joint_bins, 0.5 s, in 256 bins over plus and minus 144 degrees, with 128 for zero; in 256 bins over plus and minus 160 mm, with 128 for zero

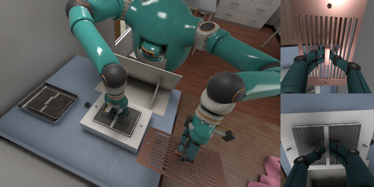R joints 128 31 -97 70 -69 78 -32, 557 24 99, -1 -1 -100, 8 -100 1, 6, tips 0 -12 145, 12 11 146, -12 11 146. L joints 100 78 -56 98 -101 86 48, 615 306 190, 40 5 -92, 91 6 40, 8, tips 0 12 145, 12 -13 146, -12 -13 145. Torso joints 389. Base. Camera 779 188 606, -58 -20 -79, -44 89 10

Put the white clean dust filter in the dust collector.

127 127 127 128 128 126 128 0 128 128 128 128 128 128 128 128 128 127 128 128 128 128 128 128 0 128 128 128 128 128 128 128 128 128 131 128 128 128
